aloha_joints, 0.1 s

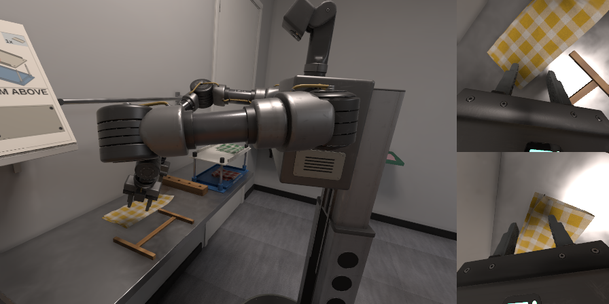R joints 95 5 -124 78 -58 -6 60, 627 -119 62, 28 -9 -96, -94 -25 -25, 54. L joints 84 18 -106 92 -49 -20 81, 590 50 61, 34 -29 -89, -93 -26 -27, 50. Torso joints 755. Base. Camera 216 726 487, 10 -96 -28, -99 -12 7
[1.464, 0.317, -1.851, 1.614, -0.851, -0.356, 1.419, 0.46, 1.650, 0.095, -2.166, 1.361, -1.019, -0.101, 1.055, 0.49, 0.755, 0.000, 0.000, 0.000]

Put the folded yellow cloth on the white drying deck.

[1.432, 0.344, -1.827, 1.726, -0.871, -0.479, 1.590, 0.48, 1.655, 0.085, -2.181, 1.353, -0.977, -0.093, 0.919, 0.49, 0.755, 0.000, 0.000, 0.001]
